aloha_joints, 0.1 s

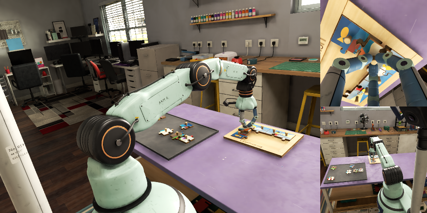R joints 94 73 36 9 70 -7, -74 -715 869, 0 -3 -100, 0 -100 3, 7, tips 0 -11 146, 10 6 147, -11 6 146. Torso joints 270. Base. Camera -530 262 1379, 69 -64 -34, -71 -69 -13
[1.638, 1.274, 0.623, 0.157, 1.225, -0.114, 0.05, 0.000, -0.011, 0.146, 0.010, 0.006, 0.147, -0.011, 0.006, 0.146, 0.270, 0.000, 0.000, 0.000]

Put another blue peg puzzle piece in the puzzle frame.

[1.637, 1.280, 0.612, 0.159, 1.236, -0.113, 0.00, 0.000, -0.006, 0.144, 0.003, 0.001, 0.143, -0.004, 0.003, 0.143, 0.270, 0.000, 0.000, 0.000]
